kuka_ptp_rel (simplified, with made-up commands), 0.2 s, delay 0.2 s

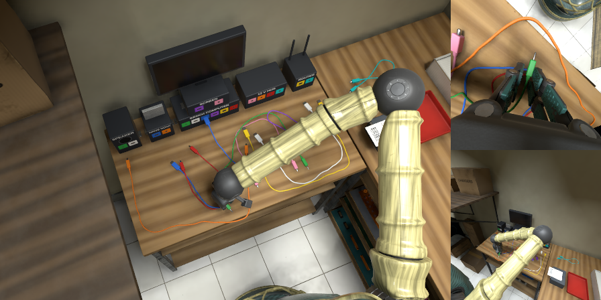R joints 115 25 59 127 -90 -59 -105, 549 21 29, 10 4 -99, -38 92 0, 20. Torso joints 534. Camera 206 136 1320, 36 -13 -92, -36 -93 -1

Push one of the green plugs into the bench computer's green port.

PTP_REL {A1 0.00, A2 -0.12, A3 -0.01, A4 0.01, A5 -0.02, A6 -0.02, A7 0.60}
GRIP(0.0)
